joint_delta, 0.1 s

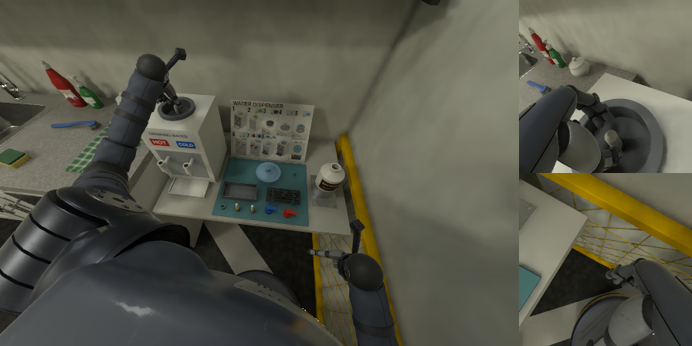R joints -14 14 -27 129 -2 -96 104, 326 -104 121, 6 58 -81, 36 -77 -53, 96, tips 15 -12 123, 21 106 124, 4 106 125, -13 107 122, -28 104 102. L joints 19 55 11 98 19 -95 72, 507 617 374, 29 1 -96, -19 -98 -7, 34, tips 16 -23 124, 24 -72 125, 6 -72 125, -10 -42 59, -22 -40 54. Torso joints 782. Base. Head 28 54. Camera 114 35 763, 52 27 -81, 47 -88 0

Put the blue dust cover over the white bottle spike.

R500500501499501500500500 L541486473544496448522505t499503500i500499501m501498501r500500502l501500503 B500500500 E500500
